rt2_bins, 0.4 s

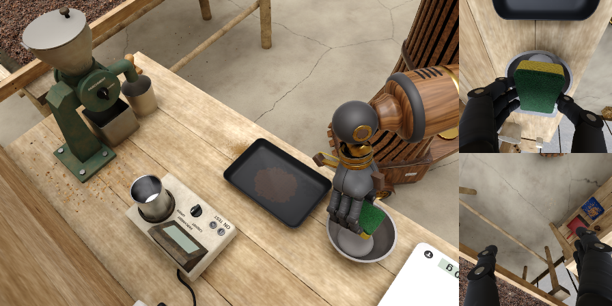R 699 -237 244, 0 0 -100, 0 100 0, 126, tips 0 -75 145, 23 74 147, 0 74 147, -23 74 147. L 393 705 126, -12 31 -94, -75 -65 -12, 54, tips 0 38 145, 23 -34 147, 0 -34 147, -23 -33 147. Camera 600 1012 841, 7 -57 -82, -99 4 -12

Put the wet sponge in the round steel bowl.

0 127 128 128 128 128 128 0 128 128 128 128 128 128 128 128 128 128 128 128 118 139 128 128 127 152 175 128 128 128 128 128 128 128 128 128 128 128 128
